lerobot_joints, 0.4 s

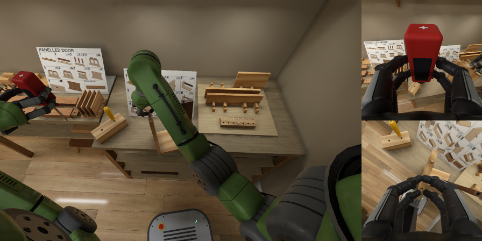R joints -32 -2 77 52 51 -139 147, 517 72 1155, 28 14 -95, 47 -89 0, 0, tips 19 -6 146, 18 7 146, -18 10 147, -18 -10 147. L joints 51 -26 77 83 99 -111 83, 505 371 1286, 88 -32 -34, -34 -94 0, 35, tips 19 25 146, 18 -25 145, -18 -25 145, -18 25 146. Torso joints 832. Base. Camera 103 -7 1666, 55 -8 -83, -13 -99 0
{"right_j1.pos": -32.4, "right_j2.pos": -2.0, "right_j3.pos": 77.0, "right_j4.pos": 51.8, "right_j5.pos": 51.4, "right_j6.pos": -138.9, "right_j7.pos": 147.0, "right_grip.pos": 0, "right_thumb_x.pos": 18.8, "right_thumb_y.pos": -5.5, "right_thumb_z.pos": 146.3, "right_index_x.pos": 18.4, "right_index_y.pos": 7.4, "right_index_z.pos": 146.1, "right_middle_x.pos": -18.4, "right_middle_y.pos": 9.8, "right_middle_z.pos": 147.2, "right_ring_x.pos": -18.4, "right_ring_y.pos": -10.1, "right_ring_z.pos": 147.2, "left_j1.pos": 51.5, "left_j2.pos": -26.5, "left_j3.pos": 77.3, "left_j4.pos": 82.9, "left_j5.pos": 99.2, "left_j6.pos": -111.3, "left_j7.pos": 82.9, "left_grip.pos": 27, "left_thumb_x.pos": 19.1, "left_thumb_y.pos": 25.2, "left_thumb_z.pos": 146.3, "left_index_x.pos": 18.4, "left_index_y.pos": -25.4, "left_index_z.pos": 145.3, "left_middle_x.pos": -18.4, "left_middle_y.pos": -25.4, "left_middle_z.pos": 145.0, "left_ring_x.pos": -18.4, "left_ring_y.pos": 25.2, "left_ring_z.pos": 146.2, "t1.pos": 831.7, "forward.pos": 0.0, "left.pos": 0.0, "turn_left.pos": 0.0}

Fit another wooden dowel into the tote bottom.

{"right_j1.pos": -32.4, "right_j2.pos": -2.4, "right_j3.pos": 76.1, "right_j4.pos": 52.5, "right_j5.pos": 50.6, "right_j6.pos": -137.7, "right_j7.pos": 146.2, "right_grip.pos": 0, "right_thumb_x.pos": 18.8, "right_thumb_y.pos": -3.5, "right_thumb_z.pos": 145.0, "right_index_x.pos": 18.4, "right_index_y.pos": 4.1, "right_index_z.pos": 144.8, "right_middle_x.pos": -18.4, "right_middle_y.pos": 3.2, "right_middle_z.pos": 144.8, "right_ring_x.pos": -18.4, "right_ring_y.pos": -3.7, "right_ring_z.pos": 144.0, "left_j1.pos": 51.5, "left_j2.pos": -26.5, "left_j3.pos": 77.4, "left_j4.pos": 82.9, "left_j5.pos": 99.2, "left_j6.pos": -111.4, "left_j7.pos": 83.0, "left_grip.pos": 16, "left_thumb_x.pos": 18.9, "left_thumb_y.pos": -12.0, "left_thumb_z.pos": 128.2, "left_index_x.pos": 15.4, "left_index_y.pos": 25.6, "left_index_z.pos": 112.3, "left_middle_x.pos": -21.4, "left_middle_y.pos": 24.6, "left_middle_z.pos": 114.0, "left_ring_x.pos": -22.4, "left_ring_y.pos": -24.8, "left_ring_z.pos": 116.2, "t1.pos": 831.8, "forward.pos": 0.0, "left.pos": 0.0, "turn_left.pos": 0.0}
